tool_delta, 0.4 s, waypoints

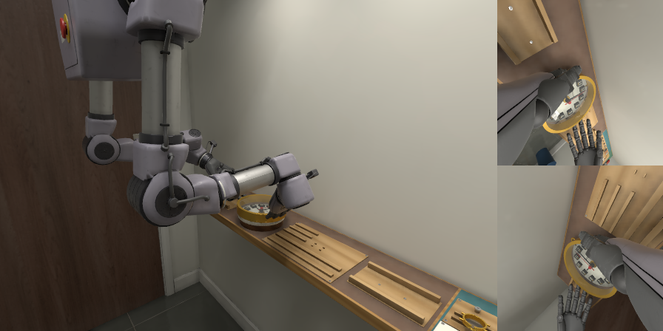R 81 304 824, -37 -16 91, 26 93 26, 30, tips 55 104 75, 30 143 97, 5 154 101, -20 145 97, -44 122 85. L -25 304 960, 80 -15 -58, -32 -93 -20, 30, tips 56 -104 75, 30 -143 96, 5 -154 102, -20 -145 98, -44 -123 85. Base. Camera 466, 0 28 96, 100 0 0

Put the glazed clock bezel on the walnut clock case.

R498502503503501501496t500500500i500500500m500494507r500497503l500500500 L498497503497501499496t500500500i500500500m500507507r500503504l500500500 B500500500
